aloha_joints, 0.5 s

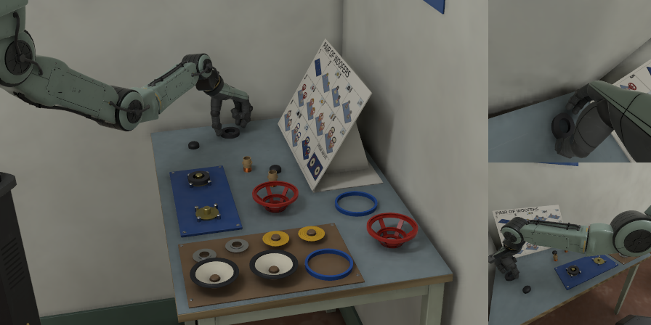R joints 5 47 47 -12 -59 21, 862 -92 25, -1 0 -100, 92 -39 0, 67, tips 19 13 149, 31 99 150, 9 99 150, -13 48 80. Torso joints 590. Base. Camera -947 -1022 999, 79 39 -48, 42 -91 -5
[0.093, 0.819, 0.817, -0.216, -1.028, 0.359, 0.58, 0.019, 0.013, 0.149, 0.031, 0.099, 0.150, 0.009, 0.099, 0.150, -0.013, 0.048, 0.080, 0.590, 0.000, 0.000, 0.000]

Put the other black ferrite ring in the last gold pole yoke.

[0.093, 0.818, 0.791, -0.221, -1.002, 0.366, 0.57, 0.019, 0.015, 0.149, 0.031, 0.097, 0.150, 0.009, 0.098, 0.150, -0.013, 0.048, 0.080, 0.590, 0.000, 0.000, 0.000]
